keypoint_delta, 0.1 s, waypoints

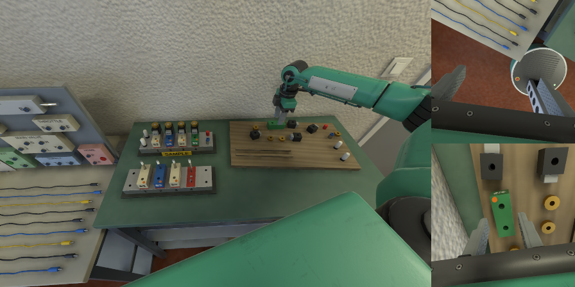R 283 488 578, 1 100 -1, 5 -1 -100, 44. L -533 271 77, 0 100 0, 94 0 34, 110. Base. Head -20 49. Camera 561, 0 75 66, 100 0 0

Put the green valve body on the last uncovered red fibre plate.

R498499500501501500501501500 L499500500501501500501501500 B500501500 E502500
